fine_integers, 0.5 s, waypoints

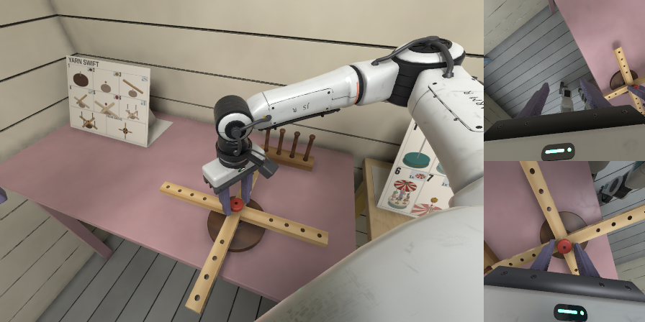R 406 -175 923, 0 0 -100, -16 99 0, 50. L 450 220 1140, 0 0 -100, 29 -96 0, 80. Base. Head -30 45. Camera 141 -40 1377, 61 -35 -71, -50 -87 0
40588,-17527,92341,2487,-31310,55,5007,44993,21975,113989,-31056,-4676,68,7961,0,0,0,-5193,7857

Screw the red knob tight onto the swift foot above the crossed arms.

40520,-17562,92357,18214,-25614,69,5007,44989,21941,113994,-31053,-4673,67,7961,-1,0,3,-5169,7855
